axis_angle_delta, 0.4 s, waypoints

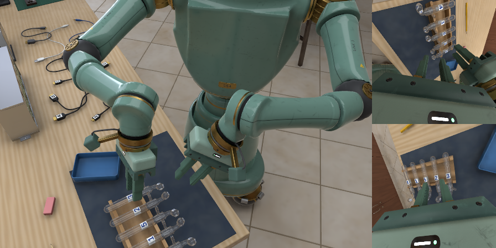R 638 -166 910, 35 -3 -94, -73 -63 -25, 28. L 598 -54 938, 22 -50 -83, 12 -84 54, 28. Camera 957 13 1527, -65 -12 -75, -19 98 0

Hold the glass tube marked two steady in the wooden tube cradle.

right position: 0.0 0.0 -0.1; rotation: -0.49 -0.52 -0.70 0.4
left position: 0.2 -0.4 -1.5; rotation: 0.26 0.73 0.63 3.4
